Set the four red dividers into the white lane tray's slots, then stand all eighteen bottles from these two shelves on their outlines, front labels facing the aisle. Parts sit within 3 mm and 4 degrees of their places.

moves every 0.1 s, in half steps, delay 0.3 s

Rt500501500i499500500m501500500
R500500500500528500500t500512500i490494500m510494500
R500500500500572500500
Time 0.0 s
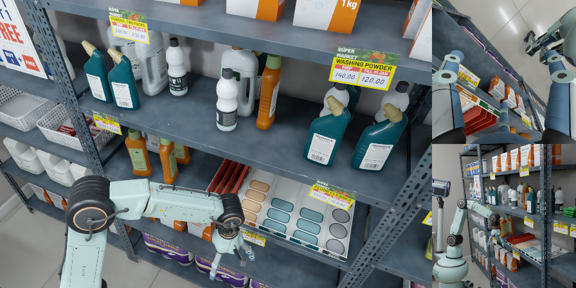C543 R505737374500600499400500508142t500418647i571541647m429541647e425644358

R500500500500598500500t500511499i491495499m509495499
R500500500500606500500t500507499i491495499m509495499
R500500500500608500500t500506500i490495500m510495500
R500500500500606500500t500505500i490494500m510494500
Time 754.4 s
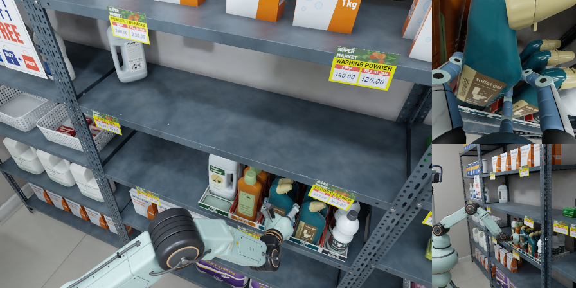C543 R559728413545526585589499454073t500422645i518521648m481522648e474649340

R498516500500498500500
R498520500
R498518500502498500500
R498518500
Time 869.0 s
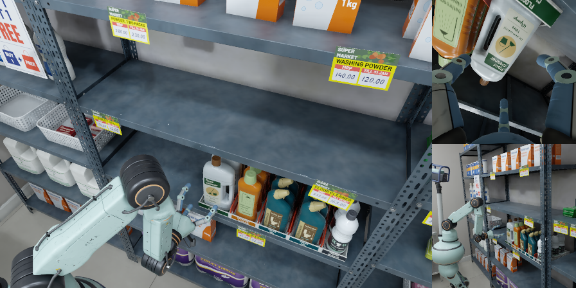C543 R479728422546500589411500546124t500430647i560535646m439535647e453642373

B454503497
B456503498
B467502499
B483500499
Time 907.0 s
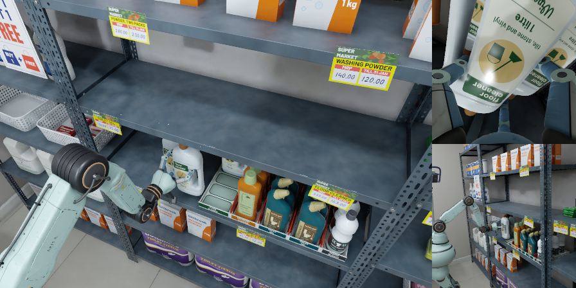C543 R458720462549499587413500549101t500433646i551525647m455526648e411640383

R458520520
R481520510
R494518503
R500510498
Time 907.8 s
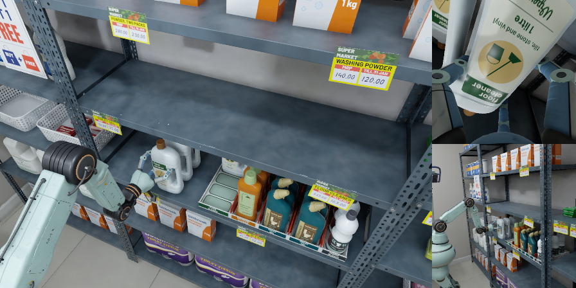C543 R438728470547498588412500547101t500432645i550525647m454525648e400646393

hold
hold
R498508500500500502500t500513501i498501499m501501499
Rt500501500i500500501m500500501
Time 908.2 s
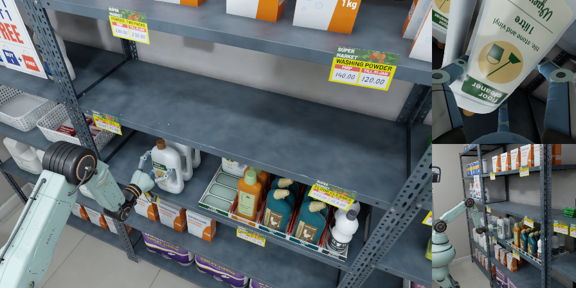C543 R438728470547498588412500547101t500432645i549525647m454525648e400647393

Rt500498500i502501500m498500500
Rt500495499i505499500m497500500
Rt500493500i512504499m489506499
Rt500493501i517509499m485509499
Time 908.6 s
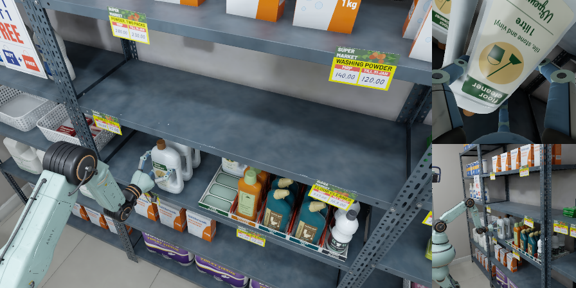C543 R438729470547498588412500547102t500432645i549527647m453527648e400647393

Ri512509499m489508499
Rt500497501i504505500
R502502500t500498500
Rt500499500
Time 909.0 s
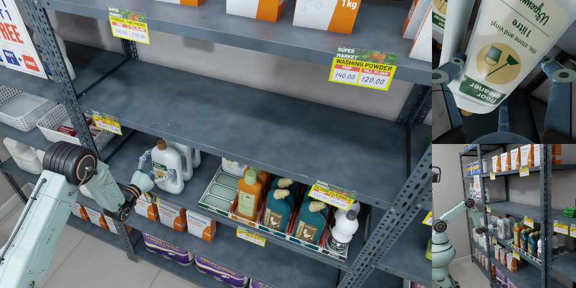C543 R437729470547498588412500547122t500424645i559531647m443531648e400647393

Ri499500500
hold
hold
hold
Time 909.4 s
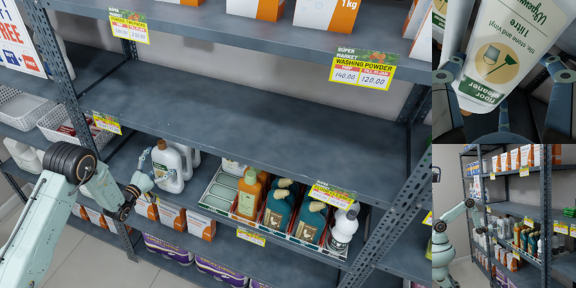C543 R437729470547498588412500547131t500424647i563536647m438535647e400647394

hold
R502502502t500499499
hold
hold
hold
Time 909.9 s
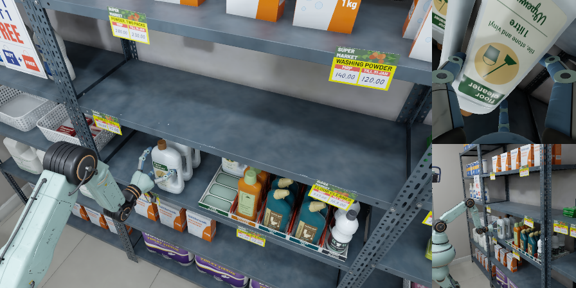C543 R437730470547498588412500547130t500424647i563536647m438535647e400647394

R495498487
R491498475t500500501
R486500466
R484500466t500504501
R483500470t500504500
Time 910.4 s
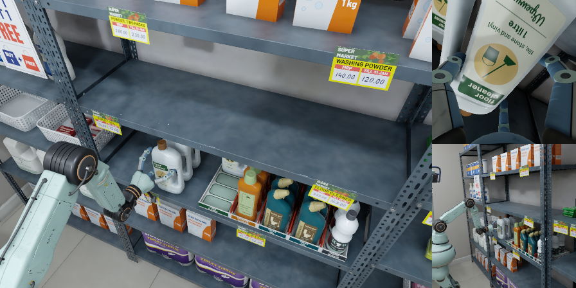C543 R437730470547498588412500547130t500424646i563536647m438535647e400647393

R486500476
R493500487
hold
hold
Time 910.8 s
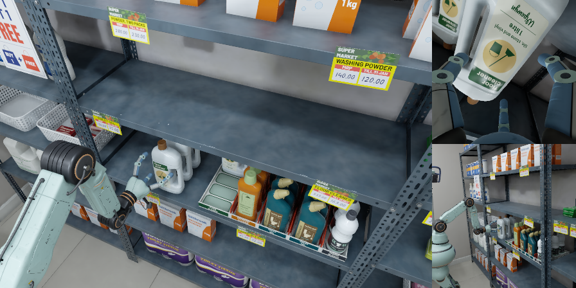C543 R434730462547499588412500547129t500426647i563536647m438535647e400646393

R501500492503500508500t500494500i506504500m494504500
R502500480508500515500t500491500i508505500m491506500
R509500469512500521500t500492500
R518500464515500528500i503502500
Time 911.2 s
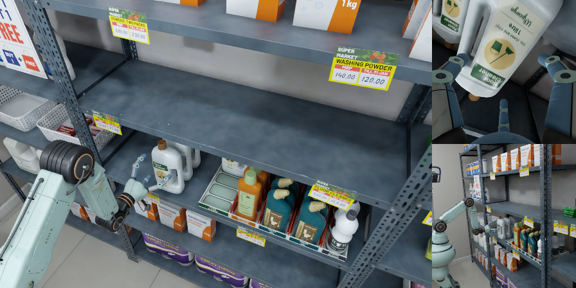C543 R433730461547498588412500547128t500427647i563536647m438535647e399645393

R531498459517500532500
R541498456517500532500
R553498454517500532500
R564498451519500532500
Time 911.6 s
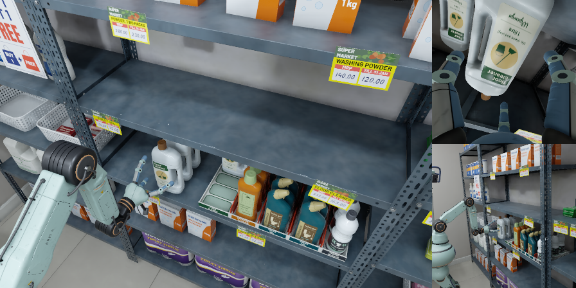C543 R435730455547499588413481546142t500418647i571541647m429541647e402645391

R572496448519502532500
R575498444517502532500
R577498444517500532500
R578498446517500532500
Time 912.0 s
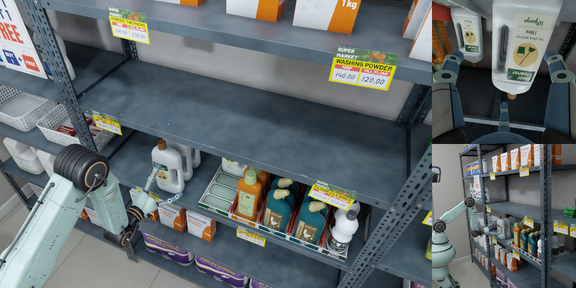C543 R446729444547499588421454542142t500418647i571541647m429541647e413644385

R574498452519502532500
R569498457519502530500
R560498464517500530500
R553498472517500532500
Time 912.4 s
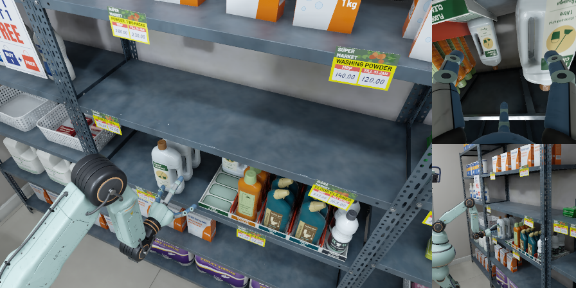C543 R463729432548500588436431535142t500418647i571541647m429541647e426643375

R546498481517502532500
R539500490517502532500
R534500504515500528500
R530502519514500522500
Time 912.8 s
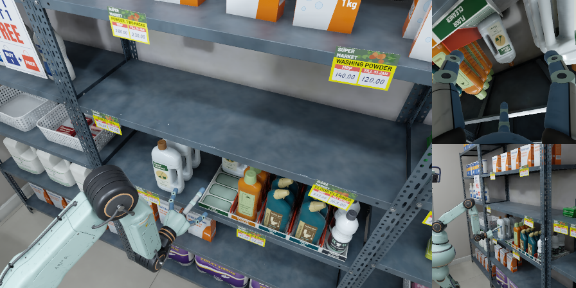C543 R477728424549499587455414524142t500418647i571541647m429541647e435643366

R533502544509500513500
R539502567503500508500
R543502583
R546504594
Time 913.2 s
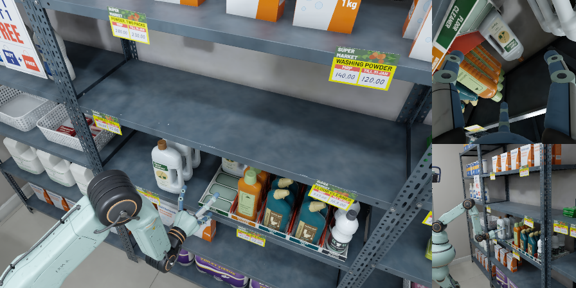C543 R485728424549499587474404514142t500418647i571541647m429541647e437644363

R546506598
R548508598
R550510596
R548512596
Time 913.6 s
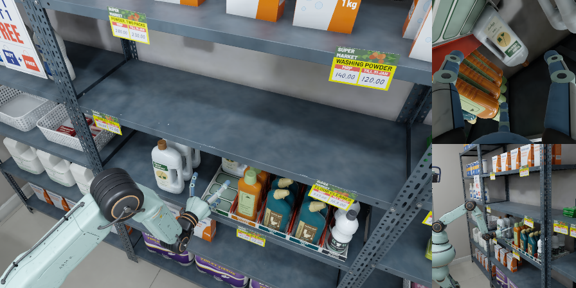C543 R494729442549499587478403512142t500418647i571541647m429541647e436649370

R546512592
R541512583
R531510564
R519506544
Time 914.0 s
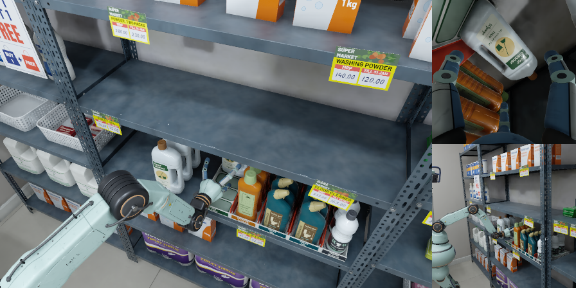C543 R506731463549499587478403512142t500418647i571541647m429541647e436661377

R510502523
hold
hold
hold
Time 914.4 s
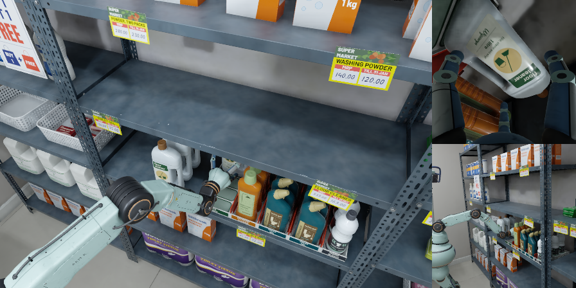C543 R513733477549500587478403512142t500418647i571541647m429541647e437672382

hold
R504500504
R505500511
R505500511
R503500508
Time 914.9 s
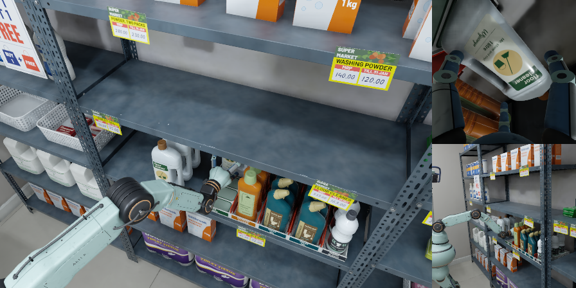C543 R513733478549500587478403513142t500418647i571541647m429541647e437673382

R501502508
R501500508
R499502510
R499502512
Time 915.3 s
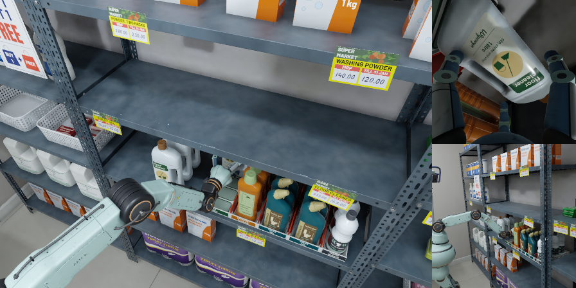C543 R514733480550500587478403513142t500418647i571541647m429541647e437674382

R497502512
R497502512
hold
Rt500502501
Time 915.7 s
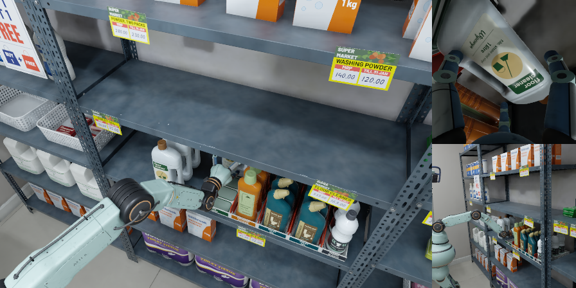C543 R514733481550501587478403514142t500417646i571541647m429541647e436675383

hold
hold
hold
R498498496t500502500
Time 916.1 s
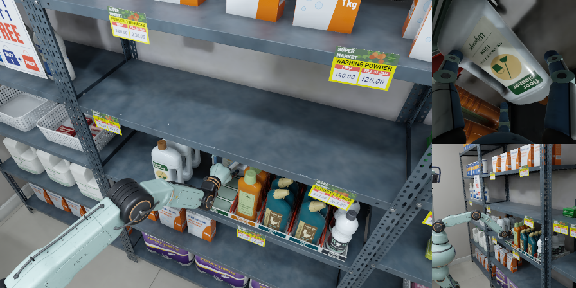C543 R514733482550501587477404514142t500417646i571541647m429541647e436675383

R497498492
R497500492t500500499
R497502494t500499500
hold
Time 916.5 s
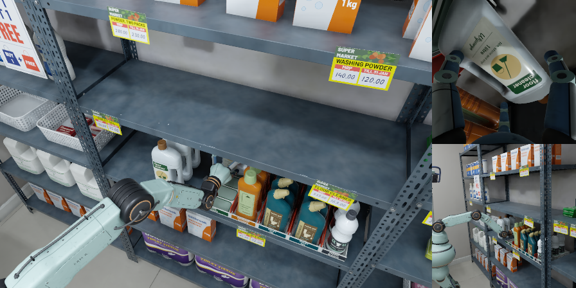C543 R514733482550500587477403513142t500419647i571541647m429541647e436675383

Rt500499500
hold
hold
hold
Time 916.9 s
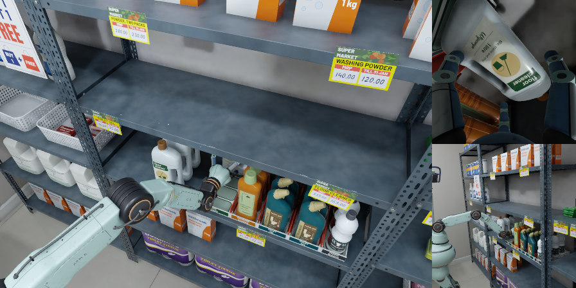C543 R513733481550500587478403513142t500419647i571541647m429541647e436674383

R494498495497500494500t500512500i490494500m510494500
R491494491494500485500t500509503i489493504m511493504
R485490486488500479500t500503500i498499499m502499499
R484486484485500474500t500500499i499499498m500500498
R482486482483500470500i501501498m498501498
R482486482483500470500t500502499i498499499m501499499
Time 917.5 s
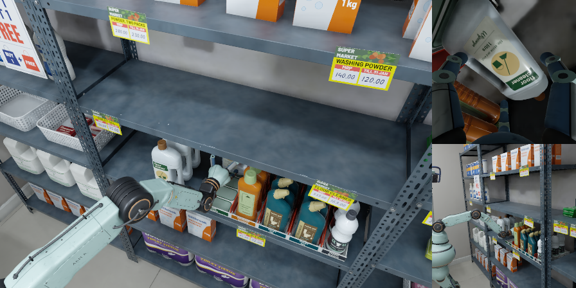C543 R512733480549499587472405515131t500426647i563537648m436537648e436673383

R483490486483500470500t500504500i499499500m502499500
R485494492483500470500t500515502i480488502m519489502
R487498494483500468500t500502500i499499500m502499500
R488496497483500468500t500508501i488493501m511494501
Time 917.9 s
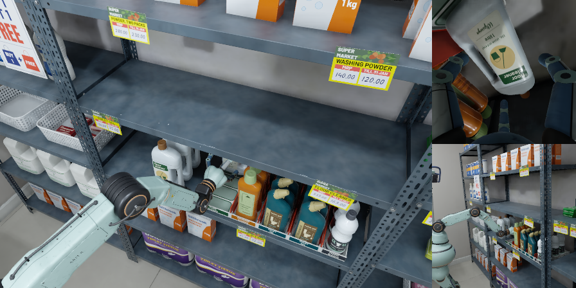C543 R508730476549500587453416526130t500427647i563536647m436537647e435666382

R490498497483498470500t500494499i508505498m493504498
R488498497483498470500t500496499
R489498495483500470500
R488498497483500470500
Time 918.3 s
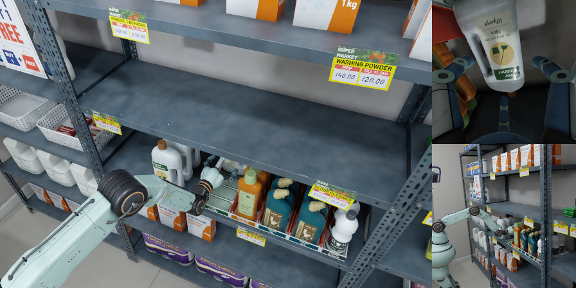C543 R505729475549499587435434536112t500434648i554531648m445532648e433663381

R490500497483500470500
R490498497483498468500
R488496497483498470500
R488498497483500470500
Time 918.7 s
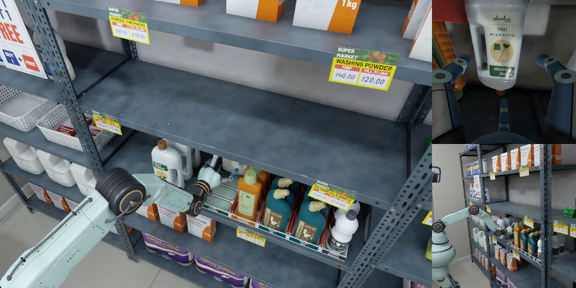C543 R502728474548499588421456543122t500430647i560534647m440535647e433662381

R490500497485500470500
R492500497487500474500
R492498497490500481500
R494498497493500487500
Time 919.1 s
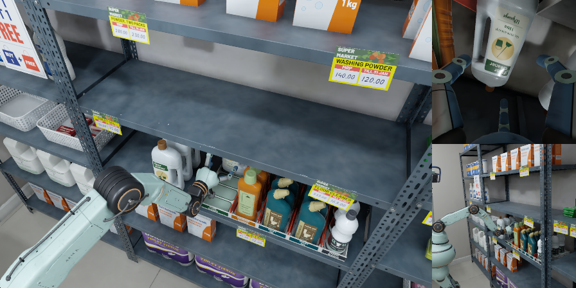C543 R500728473547499588413482547123t500430647i560535646m440535647e432660381

R498500500497500494500
hold
hold
hold
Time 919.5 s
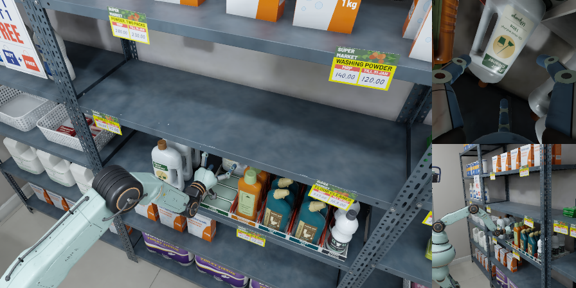C543 R498728472547499588412499547123t500430647i560535646m440535647e431659381

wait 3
R508500517
R518498538
R525500551498500500500
R528500555
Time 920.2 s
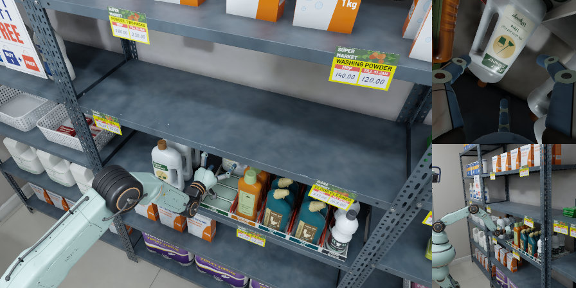C543 R499727473547499588412500547123t500430647i560535646m440535647e431659381

R527502549
R521500543
R520500536
R519500532
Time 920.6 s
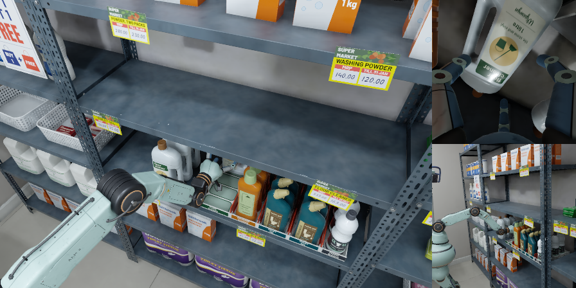C543 R504727484547499588412501547123t500430647i560535646m440535647e432666384

R515500530
R513500526
R508500515
hold
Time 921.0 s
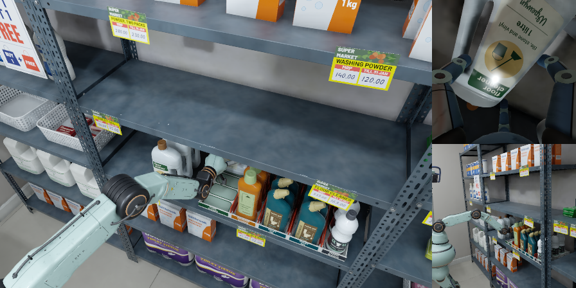C543 R509727492547499588412501547123t500430647i560535646m440535647e433674386

R500500500
Rt500499500
Rt500502500i492495500m508495500
Rt500515500i488493500m512493500
Rt500516501i488493500
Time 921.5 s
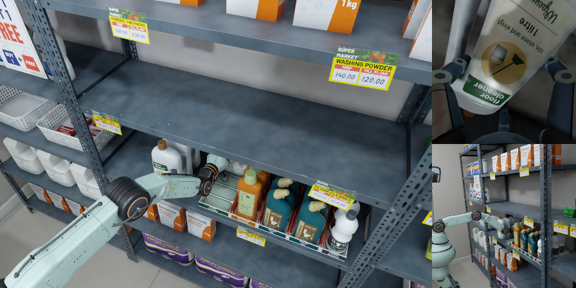C543 R510727495547499588412501547123t500431647i560535646m440535647e433678387

Ri487492500m507496500
Ri484488500m510493500
Ri485487500m511492500
Ri490488500m508492500
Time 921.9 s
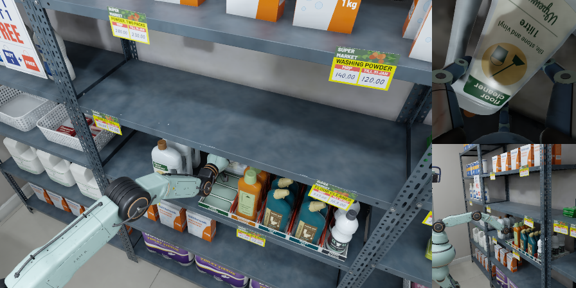C543 R511727495547499588412501547108t500436647i553533646m448531646e433678387

Rt500512501i494490500m504494500
Rt500513501i497491500m501495500
Ri498491500m500495500
hold
hold
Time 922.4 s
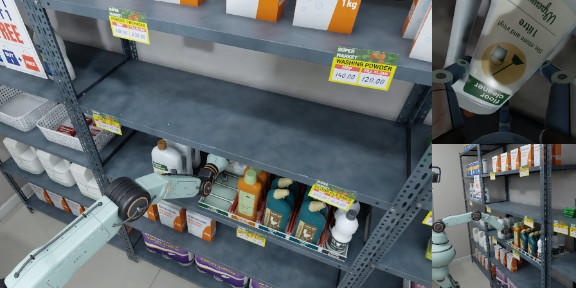C543 R510727494547499588412501547102t500435647i547530647m452529647e433678387

Rt500519499
Rt500520499
hold
Ri496490500m501493500
